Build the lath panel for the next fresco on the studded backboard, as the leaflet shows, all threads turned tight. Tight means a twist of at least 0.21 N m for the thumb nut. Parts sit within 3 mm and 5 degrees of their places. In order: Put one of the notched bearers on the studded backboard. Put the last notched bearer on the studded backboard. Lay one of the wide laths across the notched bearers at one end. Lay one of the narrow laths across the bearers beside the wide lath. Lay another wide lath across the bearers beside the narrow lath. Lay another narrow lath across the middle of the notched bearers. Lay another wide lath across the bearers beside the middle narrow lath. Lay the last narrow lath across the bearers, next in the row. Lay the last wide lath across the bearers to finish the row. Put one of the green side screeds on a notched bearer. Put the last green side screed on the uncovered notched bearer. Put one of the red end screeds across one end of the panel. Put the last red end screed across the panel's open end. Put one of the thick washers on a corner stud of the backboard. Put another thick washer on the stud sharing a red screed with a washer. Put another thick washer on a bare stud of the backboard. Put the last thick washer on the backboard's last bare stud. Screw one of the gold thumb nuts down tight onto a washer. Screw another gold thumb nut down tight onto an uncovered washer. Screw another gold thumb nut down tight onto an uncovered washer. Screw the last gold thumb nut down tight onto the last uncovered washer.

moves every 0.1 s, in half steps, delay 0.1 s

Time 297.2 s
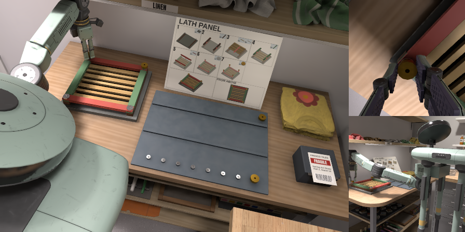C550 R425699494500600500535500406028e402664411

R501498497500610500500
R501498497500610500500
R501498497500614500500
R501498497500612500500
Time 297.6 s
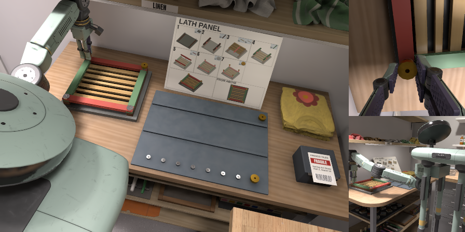C550 R425699494500600500464500407028e402664411

R501498497500614500500
R501498497500612500500
R501498497500604500510
R499498498500566500500
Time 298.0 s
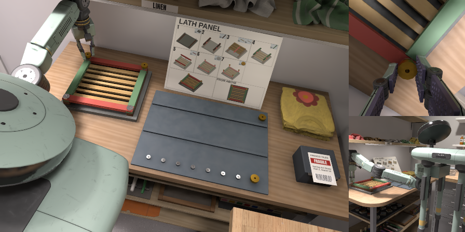C550 R425699494500600500407500463028e402665411

R500500500
hold
R500502500500492500500
R500500500500454500500
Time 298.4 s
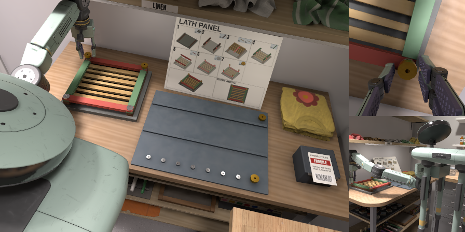C550 R425699494500600500400500491038e402665411

R500500500500412500500
R500500500500390500500
R500500500500386500500
R498500501500386500500
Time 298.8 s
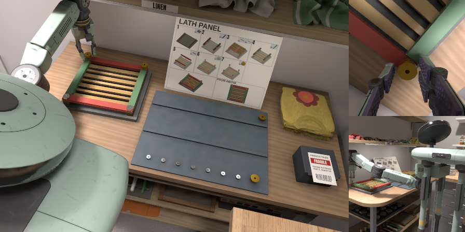C550 R425699494500600500418500442038e402665411

R500498500500386500500
R500498500500386500500
R500500500500388500500
R500502500500386500500
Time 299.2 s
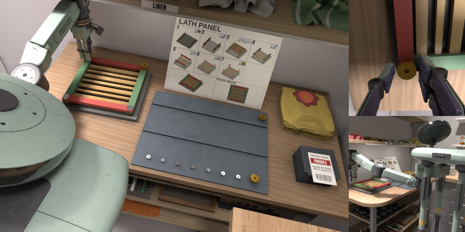C550 R425699494500600500498500400038e402663410

R500500500500386500500e500502500
R500500500500386500500
R500500500500386500500
R500500500500386500500
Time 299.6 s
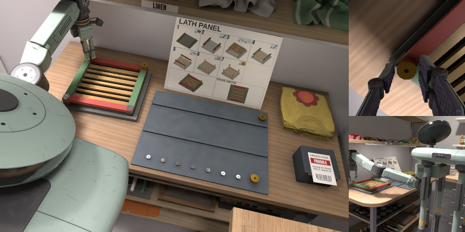C550 R425699494500600500573500432038e402663410

R500500500500388500500
R500500500500390500500
R500500500500386500500
R500500500500388500500
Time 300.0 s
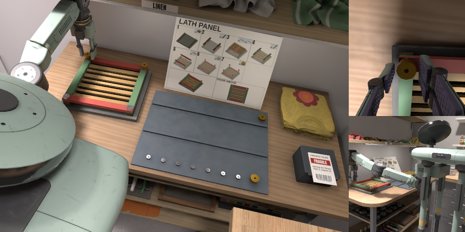C550 R425699494500600500600500498038e403662410

R500500500501388502500
R500500500501386502500
R500500500500386500500
R500500500500388500500
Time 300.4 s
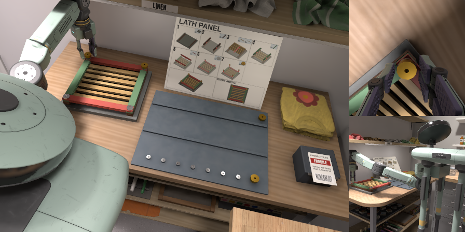C550 R425699494499600500569500573038e403660409

R500500500500386500500
R502498499500388500500
R500500500500386500500
R500500500500390500500
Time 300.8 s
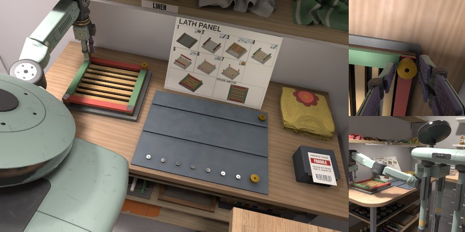C550 R425699494500600500492500600038e403658409

R500500500500396500500
R500500500500432500500
hold
hold
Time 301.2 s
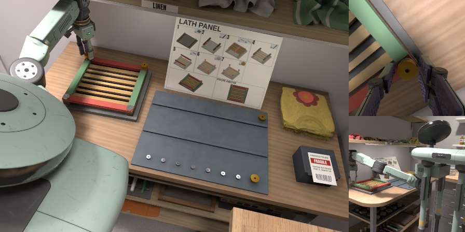C550 R425699494500600500429500571038e404657409

hold
R498500501500500500480
hold
hold
hold
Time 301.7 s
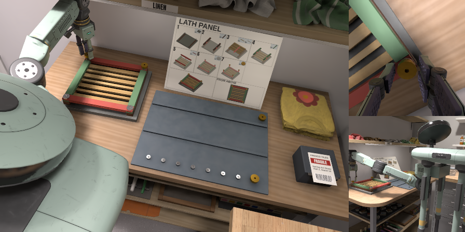C550 R425699494500600500429500571033e404657409

hold
hold
hold
hold
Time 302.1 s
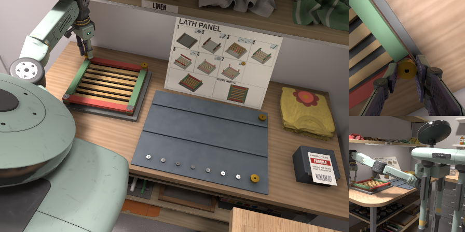C550 R425699494500600500429500571027e404657409

R500500500500524500500
R500500500500568500500
R500500500500602500500
R500500500500612500500
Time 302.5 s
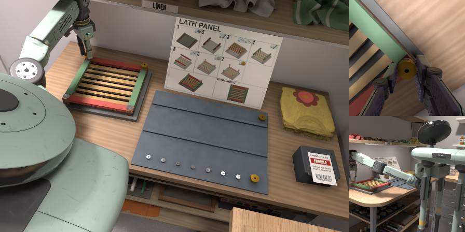C550 R425699494500600500456500590027e403658409

R500500500500612500500
R500500500500614500500
R500500500500614500500
R500500500500612500500
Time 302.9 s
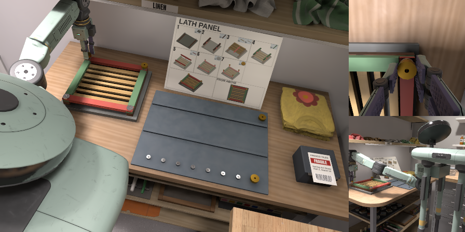C550 R425699494500600500537500593027e403659409

R500500500500612500500
R500500500500612500500
R500500500500612500500
R500500500500614500500
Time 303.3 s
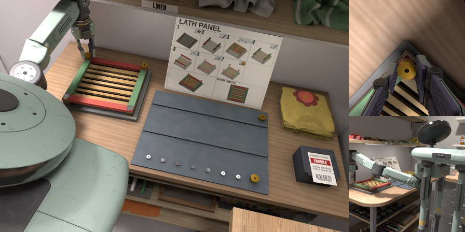C550 R425699494500600500593500536027e402661410

R500500500500614500500
R500500500500612500500
R500500500500614500500
R500500500498612501500
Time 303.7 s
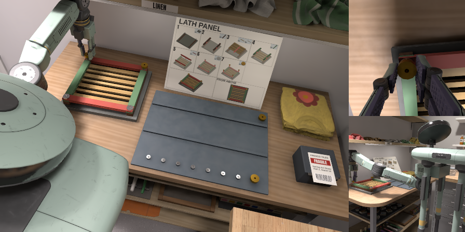C550 R425699494500600500594500465027e402662410

R500500500498612501500
R500500500500612500500
R500500500500612500500
R500500500500614500500
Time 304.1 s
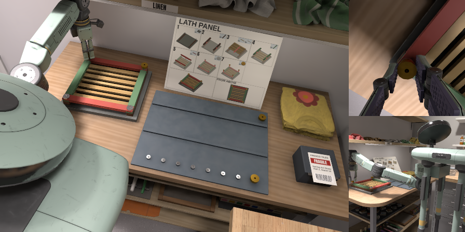C550 R425699494500600500528500404027e402663410

R500500500500614500500
R500500500500612500500
R500500500500614500500
R500500500500614500500
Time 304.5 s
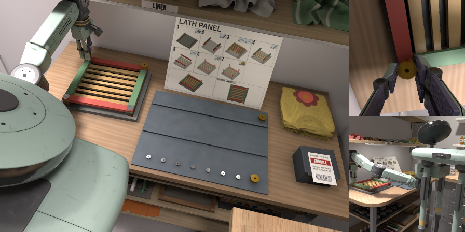C550 R425699494500600500457500410027e402664411

R500500500500612500500
R500500500500614500500
R500500500500588500510
R500500500500546500500
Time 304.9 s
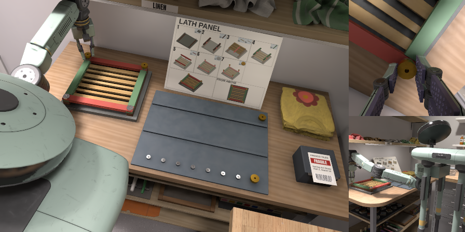C550 R425699494500600500402500480027e402665411

hold
hold
R500500500500474500500
R500500500500430500500
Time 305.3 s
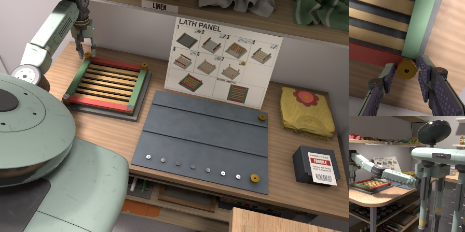C550 R425699494500600500401500489037e402665411

R500500500500400500500
R500500500500390500500
R500500500500386500500
R500500500500386500500e501502502
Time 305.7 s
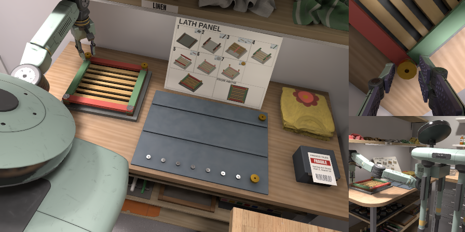C550 R425699494500600500425500434037e402665411

R500498500500386500500
R500500500500388500500
R500500500500386500500
R500500500500388500500
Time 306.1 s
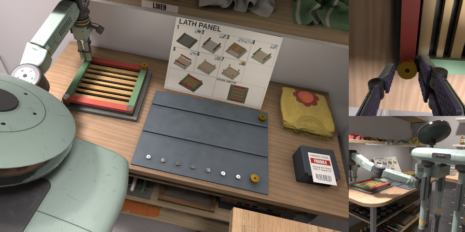C550 R425699494500600500510500401037e402664411

R500500500500388500500
R500500500500386500500
R500500500500386500500
R500500500500386500500
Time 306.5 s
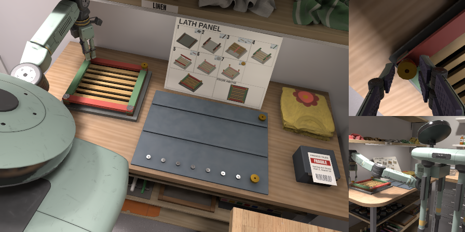C550 R425699494500600500580500440037e402663410

R500500500500386500500
R500500500500386500500
R500500500500386500500
R500500500500388500500
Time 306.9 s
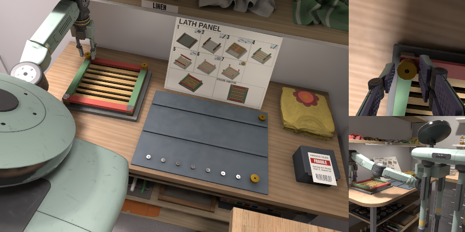C550 R425699494500600500600500509037e403662410

R499500498500386500500
R500500500500386500500
R500500500500386500500
R500500500501386502500
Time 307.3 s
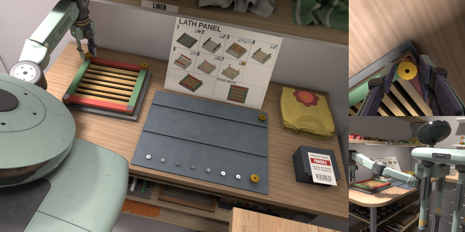C550 R425699494500600500553500585037e403660409

R500500500500386500500
R502500499500388500500
R500500500500388500500
R500498500500388500500e502494499
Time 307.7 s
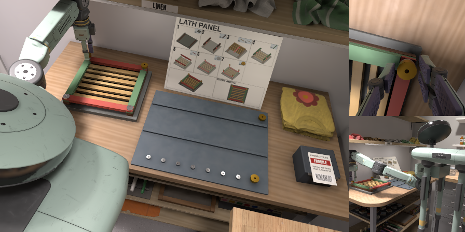C550 R425699494500600500481500598037e403658409

R500498500500412500500
R500500500500456500500
hold
hold
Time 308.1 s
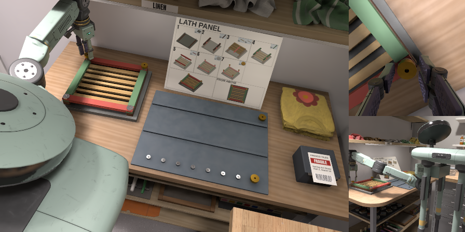C550 R425699494500600500429500570037e403657409

hold
R500502500500502500481
hold
R502500499500500500500
hold
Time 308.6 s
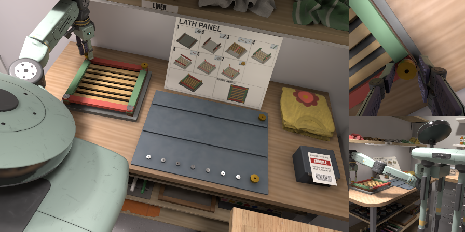C550 R425699494500600500429500570033e403657409

R500500500
hold
R500500500500524500500
R500500500500568500500
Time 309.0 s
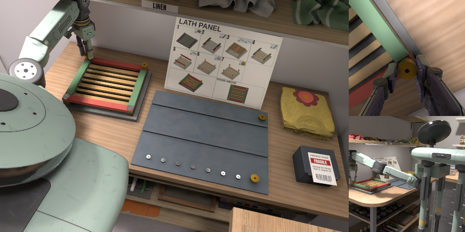C550 R425699494500600500429500570028e403657409

R500500500500602500500
R500500500500614500500
R500500500500612500500
R500500500500614500500
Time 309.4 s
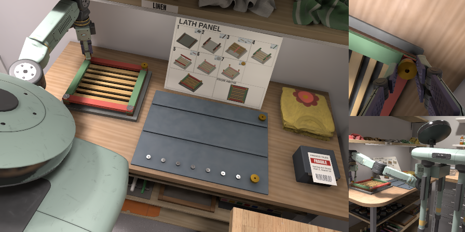C550 R425699494500600500484500599027e403659409

R500500500500612500500
R500500500500612500500
R501500502500612500500
R501500502500610500500
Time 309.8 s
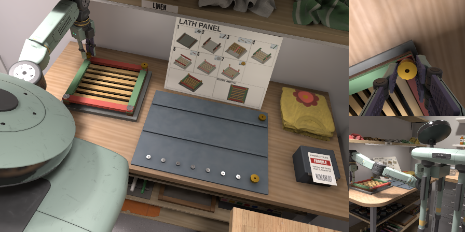C550 R425699494500600500564500577027e402660409

R501500502500612500500
R501500502500614500500
R501498502500614500500
R501498502500612500500
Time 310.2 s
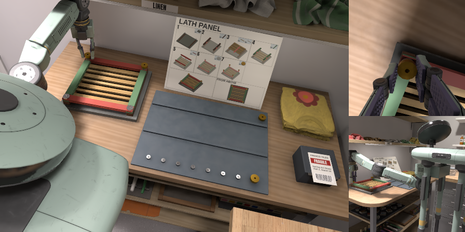C550 R425699494500600500600500505027e402662410

R503498501500614500500
R502498499500612500500
R502498499500614500500
R502498499500616500500
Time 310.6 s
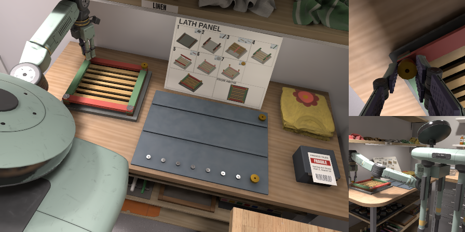C550 R425700494500600500572500431027e402663410

R502498499500614500500
R502498499500612500500
R502498499500612500500
R502498499500614500500
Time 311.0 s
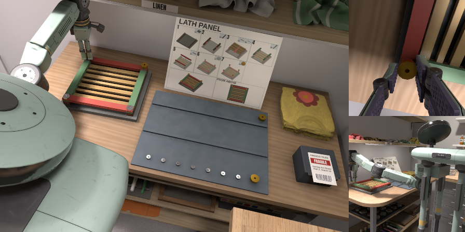C550 R425700494500600500486500401027e402664411

R502498499500614500500
R502498499500616500500
R499498498500612500500
R499498498500612500500
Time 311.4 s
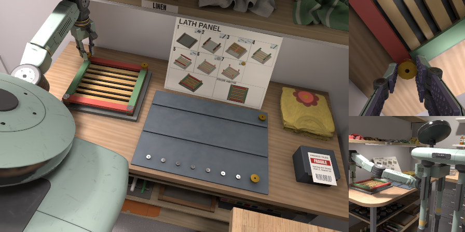C550 R425700494500600500423500436027e402665411

R499498498500588500510
R500498500500546500500
hold
hold
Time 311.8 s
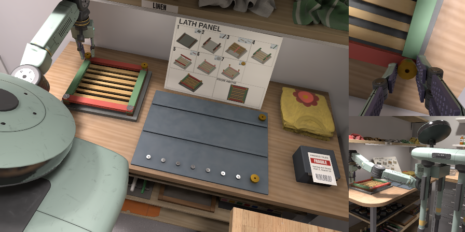C550 R425699494500600500400500491032e402665411

R500502500
hold
R500500500500474500500
R500500500500430500500
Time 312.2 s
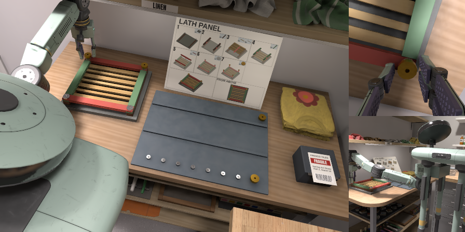C550 R425699494500600500401500490038e402665411

R500500500500400500500
R500500500500390500500
R500500500500388500500
R499500498500386500500
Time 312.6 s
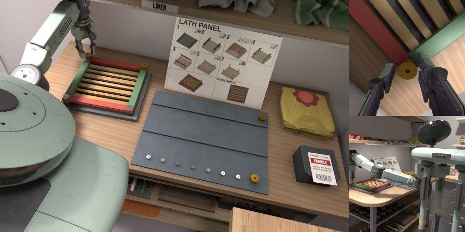C550 R425700494500600500433500426038e402665411

R499500498500388500500e501500502
R500500500500386500500
R501500502500388500500
R500498500500388500500
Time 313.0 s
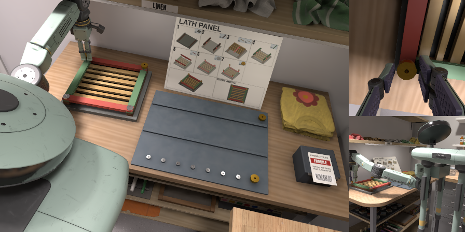C550 R425700494500600500509500400038e402664411

R500500500500386500500
R498502501500386500500
R500500500500386500500
R500498500500390500500
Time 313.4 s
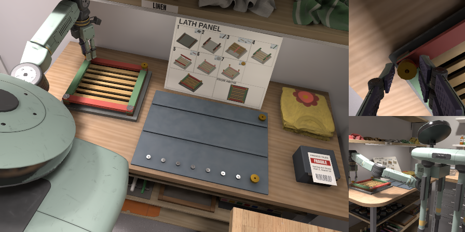C550 R425700494500600500580500440038e402663410

R500500500500386500500
R500500500502388499500
R500500500500386500500
R499500498500388500500
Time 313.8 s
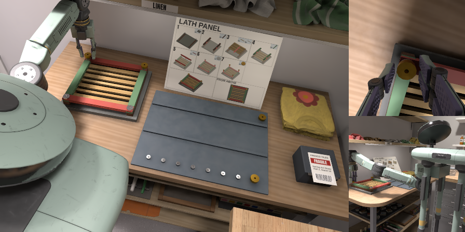C550 R425699494500600500596500529038e402661410

R500500500500388500500
R500500500500388500500e500498500
R500500500500388500500
R500500500500390500500
